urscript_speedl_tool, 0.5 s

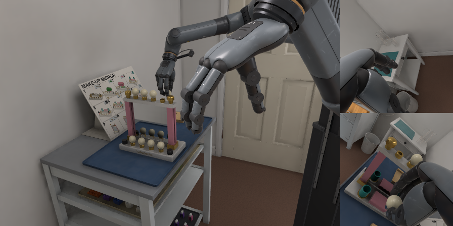R -22 335 1054, 0 100 0, -45 0 -89, 20, tips 16 29 123, 25 66 125, 6 65 124, -14 43 57. L 79 147 355, 0 100 0, 96 0 28, 96, tips 17 13 122, 29 -106 123, 6 -107 125, -18 -107 121. Camera 1346, -2 38 92, 100 4 0

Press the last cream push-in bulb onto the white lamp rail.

speedl(in_tool([0.056, 0.188, -0.118, -0.01, 0.00, -0.81]), a=5) # right
rq_move(242) # right
set_thumb([0.000, 0.000, 0.000]) # right
set_index([0.000, 0.000, 0.000]) # right
set_middle([0.000, 0.000, 0.000]) # right
set_ring([0.000, 0.000, 0.000]) # right
speedl(in_tool([0.000, 0.000, 0.000, 0.00, 0.00, 0.00]), a=5) # left
rq_move(0) # left
set_thumb([0.000, 0.000, 0.000]) # left
set_index([0.000, 0.000, 0.000]) # left
set_middle([0.000, 0.000, 0.000]) # left
set_ring([0.000, 0.000, 0.000]) # left
